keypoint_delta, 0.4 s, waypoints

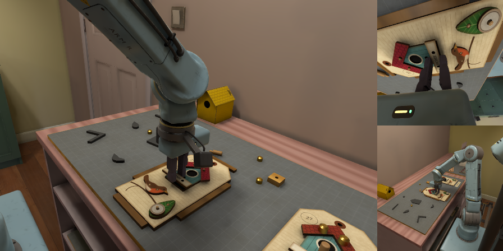R -10 286 399, 0 100 -1, -72 -1 -69, 15. Base. Camera 332, 3 40 91, 100 -7 0

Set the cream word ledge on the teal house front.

R500507500490499489511499510 B500500500
